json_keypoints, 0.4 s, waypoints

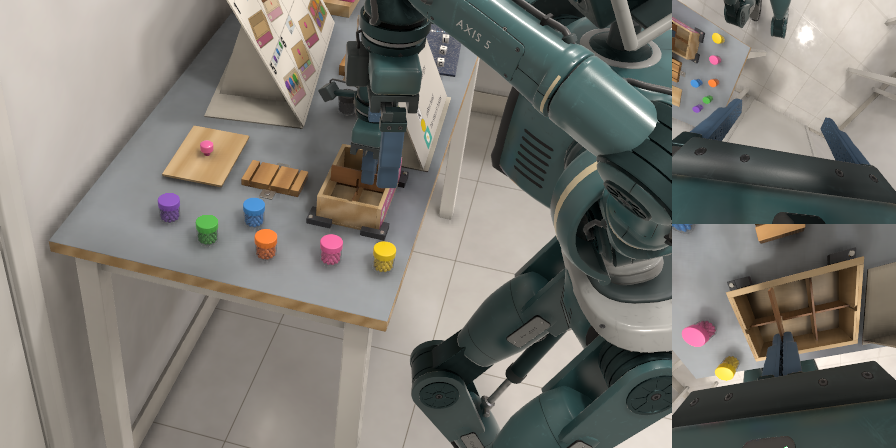R 309 -204 75, 1 1 -100, -31 -95 -1, 2. L 352 223 440, 0 0 -100, 0 100 0, 110. Base. Camera 470 1058 1024, -7 -77 -64, -100 4 5
{"right": {"points": [308.6, -205.5, 194.9, 312.9, -194.1, 75.1, 306.1, -214.8, 74.8]}, "left": {"points": [351.9, 223.4, 560.3, 351.9, 288.3, 440.3, 352.1, 158.3, 440.3]}, "base": [0.0, 0.0, 0.000]}

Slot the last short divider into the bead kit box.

{"right": {"points": [309.3, -205.7, 170.8, 313.5, -195.2, 50.9, 307.3, -214.2, 50.7]}, "base": [-0.1, -0.1, 0.001]}
